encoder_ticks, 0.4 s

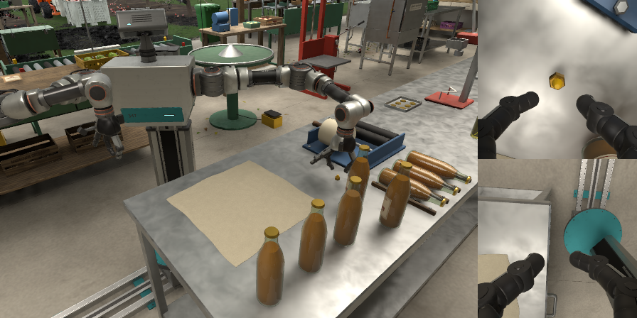R joints 93 27 -75 131 102 -100 -121, 418 -66 190, 0 0 -100, -68 -73 0, 24, tips 0 -22 145, 23 103 129, 0 19 146, -23 103 129. L joints 82 102 -92 73 -86 82 34, 325 763 58, 0 0 -100, 45 89 0, 36, tips 0 28 145, 23 -100 131, 0 -26 147, -23 -103 129. Torso joints 695. Base. Camera 1387 393 742, -86 -2 -51, -1 100 -2
3103,2356,1192,3543,3214,908,668,24,0,-22,145,23,103,129,0,19,146,-23,103,129,2986,3207,1003,2878,1069,2977,2437,36,0,28,145,23,-100,131,0,-26,147,-23,-103,129,695,0,0,2048

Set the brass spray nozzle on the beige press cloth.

3106,2355,1194,3542,3217,906,668,24,0,-21,144,23,103,129,0,20,146,-23,103,129,2984,3204,960,2876,1088,2932,2572,36,0,27,144,23,-103,128,0,-26,147,-23,-102,129,692,0,0,2048
